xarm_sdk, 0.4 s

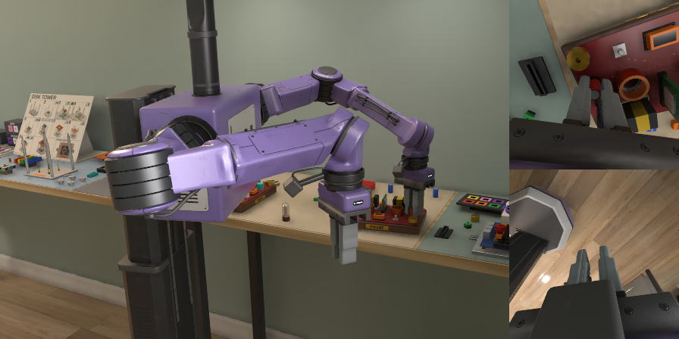R 390 -291 184, 0 0 -100, 59 -81 0, 16. L 504 298 51, 0 0 -100, -80 60 0, 14. Base. Camera 504 -1187 600, -27 92 -28, 96 27 -5
right.set_servo_cartesian([390.5, -290.5, 183.8, 180.0, -0.1, 36.1])
right.set_gripper_position(142)
left.set_servo_cartesian([503.8, 297.8, 50.7, 179.9, 0.2, -127.2])
left.set_gripper_position(131)
base.move(0.0, 0.0, 0.0)

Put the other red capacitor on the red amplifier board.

right.set_servo_cartesian([390.6, -290.5, 183.6, 180.0, 0.0, 36.1])
left.set_servo_cartesian([502.9, 297.9, 36.3, 179.8, 0.2, -127.2])
left.set_gripper_position(4)
